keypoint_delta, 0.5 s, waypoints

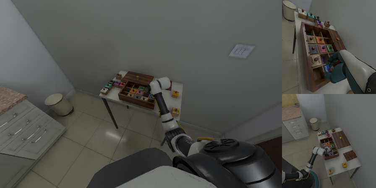R 79 578 521, 2 100 -1, -43 2 90, 21, tips 15 29 124, 24 65 125, 6 66 125, -10 41 66, -22 39 59. Base. Camera 699, 0 74 68, 100 0 0

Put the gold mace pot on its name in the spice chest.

R624504452469498477520503493t499501500i500500500m500500500r500500500l500500500 B500500500
